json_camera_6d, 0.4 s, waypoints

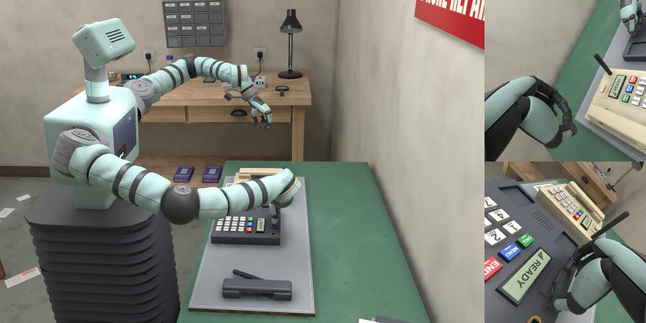R 94 178 1267, -4 90 44, 7 -43 90, 12, tips 15 21 91, 15 55 92, 5 38 53. L 71 -114 1493, 3 90 43, -86 -19 47, 0, tips 14 -34 90, 17 -43 91, 6 -37 57. Base. Camera 756, -3 -90 -43
{"right": {"position": [0.094, 0.178, 1.267], "rotation": [-0.997, -0.069, 0.045, 0.071, -0.433, 0.898], "gripper": 0.012, "thumb": [0.015, 0.021, 0.091], "index": [0.015, 0.055, 0.092], "middle": [0.005, 0.038, 0.053]}, "left": {"position": [0.071, -0.114, 1.493], "rotation": [-0.507, 0.385, -0.771, -0.861, -0.192, 0.471], "gripper": 0.000, "thumb": [0.014, -0.034, 0.090], "index": [0.017, -0.043, 0.091], "middle": [0.006, -0.037, 0.057]}, "base": [0.000, 0.000, 0.000]}

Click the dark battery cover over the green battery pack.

{"right": {"position": [0.094, 0.178, 1.267], "rotation": [-0.997, -0.069, 0.045, 0.071, -0.434, 0.898], "gripper": 0.014, "thumb": [0.015, 0.020, 0.091], "index": [0.014, 0.056, 0.092], "middle": [0.005, 0.038, 0.053]}, "left": {"position": [0.070, -0.115, 1.493], "rotation": [-0.507, 0.386, -0.770, -0.861, -0.191, 0.471], "gripper": 0.000, "thumb": [0.014, -0.035, 0.089], "index": [0.017, -0.041, 0.090], "middle": [0.006, -0.037, 0.057]}, "base": [0.000, 0.000, 0.000]}
